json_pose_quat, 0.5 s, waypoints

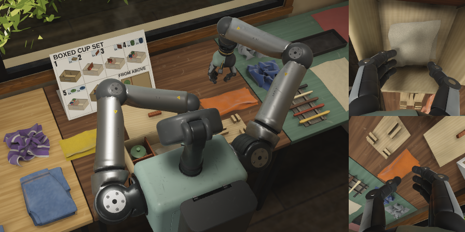R 522 -392 223, 0 0 -100, 59 81 0, 24, tips 0 -22 145, 23 20 147, 0 20 147, -23 20 147. L 345 -149 75, 0 -1 -100, 100 1 0, 68, tips 0 56 145, 23 -30 147, 0 -30 146, -23 -31 146. Base. Camera -525 382 1554, 55 -30 -78, -42 -91 5
{"right": {"position": [0.522, -0.392, 0.223], "rotation": [0.001, -0.308, -0.951, 0.000], "gripper": 0.024, "thumb": [0.000, -0.022, 0.145], "index": [0.023, 0.020, 0.147], "middle": [0.000, 0.020, 0.147], "ring": [-0.023, 0.020, 0.147]}, "left": {"position": [0.345, -0.149, 0.075], "rotation": [0.004, 0.702, 0.712, -0.004], "gripper": 0.068, "thumb": [0.000, 0.056, 0.145], "index": [0.023, -0.030, 0.147], "middle": [0.000, -0.030, 0.146], "ring": [-0.023, -0.031, 0.146]}, "base": [0.000, 0.000, 0.000]}

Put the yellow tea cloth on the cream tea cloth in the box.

{"right": {"gripper": 0.025, "thumb": [0.000, -0.023, 0.145]}, "left": {"position": [0.348, -0.144, 0.090], "rotation": [0.002, 0.702, 0.712, -0.004], "gripper": 0.070, "thumb": [0.000, 0.057, 0.145], "middle": [0.000, -0.031, 0.147]}}
